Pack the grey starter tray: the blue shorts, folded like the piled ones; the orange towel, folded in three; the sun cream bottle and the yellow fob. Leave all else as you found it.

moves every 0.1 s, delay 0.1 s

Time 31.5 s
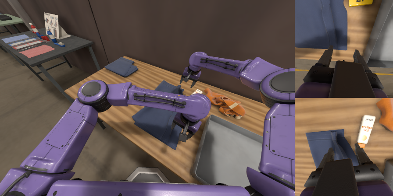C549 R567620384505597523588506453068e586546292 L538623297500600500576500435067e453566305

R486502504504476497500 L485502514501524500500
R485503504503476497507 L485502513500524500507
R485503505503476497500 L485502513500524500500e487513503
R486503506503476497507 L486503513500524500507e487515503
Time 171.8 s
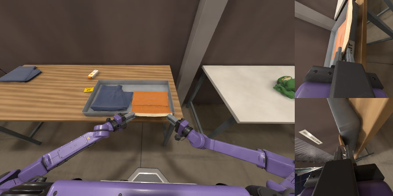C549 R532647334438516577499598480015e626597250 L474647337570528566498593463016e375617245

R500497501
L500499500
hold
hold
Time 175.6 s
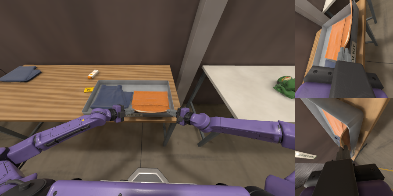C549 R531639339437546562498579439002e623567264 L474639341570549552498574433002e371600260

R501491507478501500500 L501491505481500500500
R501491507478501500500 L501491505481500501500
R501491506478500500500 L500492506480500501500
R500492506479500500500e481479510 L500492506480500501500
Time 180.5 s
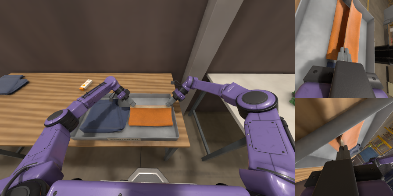C549 R532644354435569467498455411002e587571299 L474646356567564462497451413002e408599299

R499508503488501500500 L501510504487500501500
R499504501493501500500 L500506501492500501500
hold
hold
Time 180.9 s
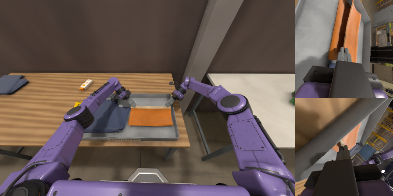C549 R532647355435563458497442418002e578580302 L474650358567557452498437423002e424599304

hold
hold
hold
L500500500
R500500500500500500518 L500500500500500500517
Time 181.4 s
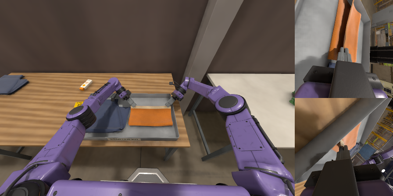C549 R532647355435563457497442419002e578580302 L474650358566557451498436423002e425599304

L500500501
R501499505 L499498505
R503496512501500500500 L496494512502500500500
R504492517504499500500 L495489516506500500500
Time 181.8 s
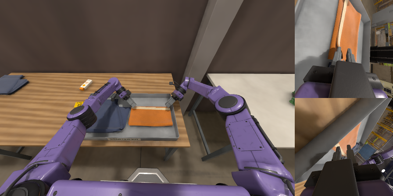C549 R532647356435563457497442419020e577580302 L474650358566557451498436423019e426599305

R504487517507499499500 L493484516510501502500
R504483515510498498500 L492481513513502503500
R504478512512498496503 L490477511514501506504
R506475506514498495500 L487474508515497508500
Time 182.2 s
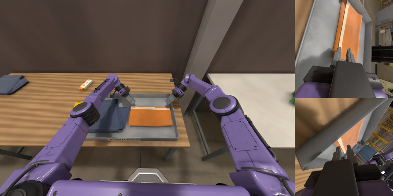C549 R533644361436566460498447415020e573581303 L472646363565562456498443418019e427595306

R509472499514498495503 L484470505516493511503e437485486
R511471493515498495500 L481470501516490513500
R513472488514498495505 L479471499516489513504
R514474485514498494500 L476477498515488513500
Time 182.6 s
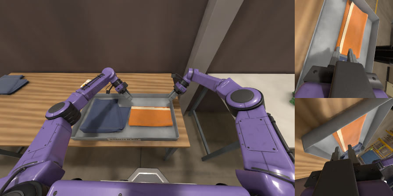C549 R536636362441575470497461408026e583568300 L467638365559575471508458409027e408590302

R517478484513498494509e533463472 L474484499513486512507
R520480483513499494500e531466471 L472490500510482510500
R523482481511499494509e530470468 L469494502507479507507
R525482479511500495500e530474467 L466495503505478505500
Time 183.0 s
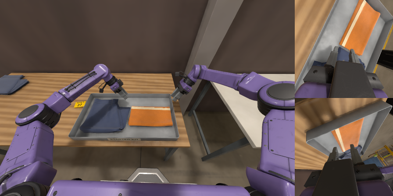C549 R540629358446582480497474403040e594555292 L460632365551585490525474407038e393585295

R529483477510499494510 L462496503504477505507
R533484476510499494500 L459497504504477505500
R536485474510499494509 L457497505504477505507
R539486472510500494500 L454497506504477505500e479494477
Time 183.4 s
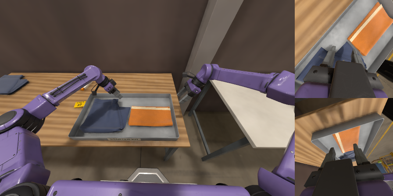C549 R550622350452587492496489401059e605547280 L447630366544589510552483416052e384582287

R541488471510500494508 L453497506504478505506e482496479
R542489470509500494500 L451498506504479505500e484497480
R542490470509499494507 L451498507504480505505e485497479
R543492470508499494500 L450499507503480505500e488497483
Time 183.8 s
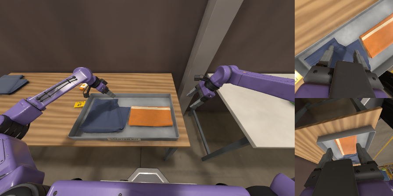C549 R561618342457590502496500400076e616545264 L434629368536590523570489430065e377580279

R543494470508499494507e530528447 L450499507503481505506
R543495470507500495500e531551449 L451499507503482504500
R539497472506499495504e530578454 L455499506503484504500
R533499477505500496500 L462499505503486503500
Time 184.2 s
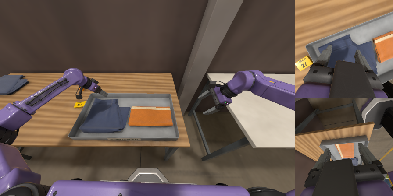C549 R575616332462592512497511401090e626553246 L418629371525591533585496447076e373580274

R526500483503500497500 L472499504502490503500
hold
L493501502500498501503
hold
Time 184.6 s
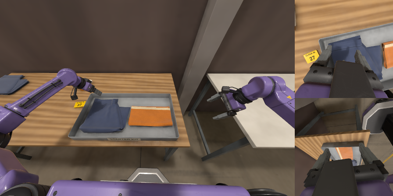C549 R586615325465592518498519402094e631580237 L405628373516591539592500461076e371579271

R502501499
hold
hold
hold
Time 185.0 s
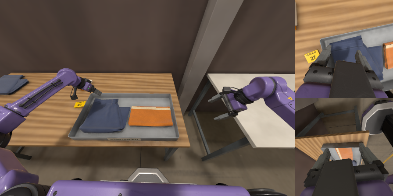C549 R586615324466592517498518402094e631580237 L404628373516591539592500461079e372579271

hold
hold
B500500504
B501500514
B503500528
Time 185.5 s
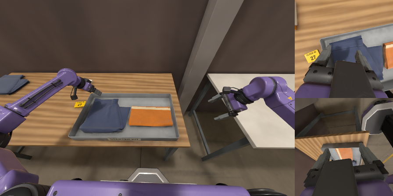C549 R587615324466593517498517402094e631580236 L405628373516591539592500461079e372579271

L498500499 B504500541
R498500501500500499500 L497501500 B505500551
R498499501 B505500561
L498500499 B506500570
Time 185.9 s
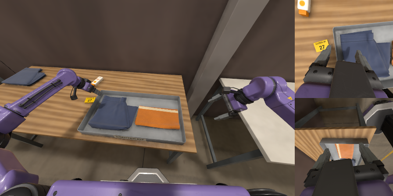C549 R587615324466593517498517402094e631580236 L404628372516591539592500461079e371579270

R499499500 L498500499500499500500 B507501577
B508501581
R499500501 B508501583
B508501584
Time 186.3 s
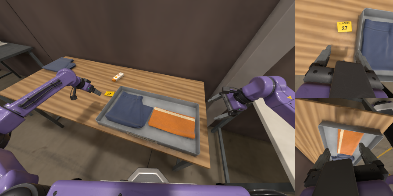C549 R586615324467593517498517402094e632579232 L404629372516591539592500462079e373579274

L500499499 B508501583
B507501580
B507501574
B506500567
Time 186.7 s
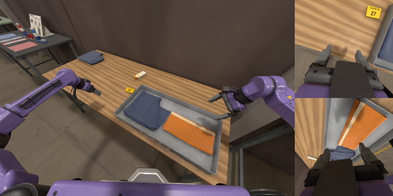C549 R586615324467593517498517402094e631578237 L404628372516591539592500462079e371579270

B505500557
L501500500 B504500547
R501500499 L502499500 B504500536
R501500499 B502500524
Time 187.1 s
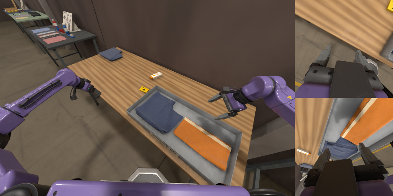C549 R586615324467593517498517402094e631578237 L404628372516591539592500462079e371579270

L502500501 B501500511
R502500498 L502500501500501500500 B507500503
R502500498 L502499500 B521500500
B538500499
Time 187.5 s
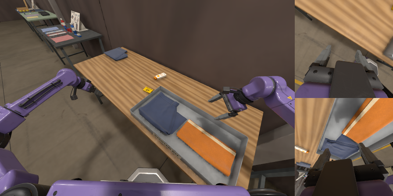C549 R587614325467593518498518402094e631579237 L404628373516591539592500461079e372579271

B551500499
B558500499
B559500500
B554500500
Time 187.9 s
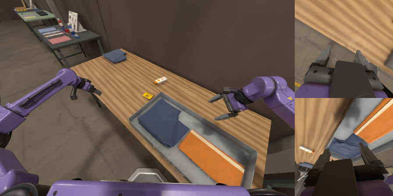C549 R587615324467593517498517402094e631580236 L404629372516591539592500461079e372579270

B544500500
B529500500
B514500499
B505500492
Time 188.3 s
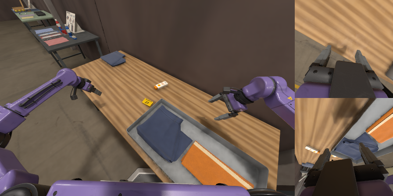C549 R587615324467593517498517401094e631580234 L404629372516591538592500461079e372579268

B504500480
R501499498 B507500464
L502501503 B510500451
R502502503 L503502504 B514499439
